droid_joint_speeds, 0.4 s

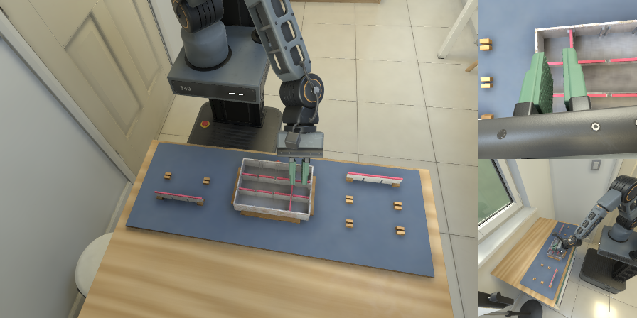R joints -49 33 109 -95 29 -54, 487 350 100, 74 12 -66, 14 -99 -2, 14. Torso joints 419. Base. Camera 809 346 684, -50 -20 -84, -23 97 -9

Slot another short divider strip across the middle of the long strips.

[0.10, -0.19, -0.02, -0.16, -0.90, -0.70, 0.59, 0.000, 0.000, 0.000, 0.000]
